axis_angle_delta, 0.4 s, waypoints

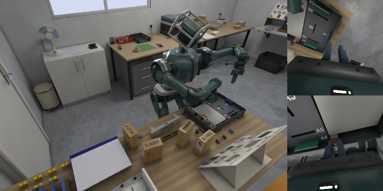R 225 113 839, -30 -1 -95, 1 -100 1, 15. L 298 314 992, 1 1 -100, -28 96 0, 22. Base. Camera 879 -807 1673, -70 38 -61, 49 87 -2

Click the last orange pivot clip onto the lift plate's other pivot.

right position: -0.1 0.1 0.4; gripper: 0.0
left position: 0.0 0.0 0.0
base: 0.0 0.0 0.0
